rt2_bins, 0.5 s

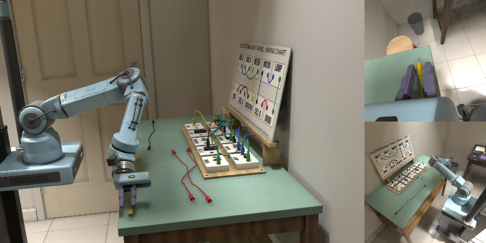R 397 -520 835, -3 -81 -58, -100 4 0, 21. Base. Camera 468 -1476 1304, 11 96 -25, 99 -12 -6

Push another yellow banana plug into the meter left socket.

0 136 130 118 128 128 128 196 128 128 128
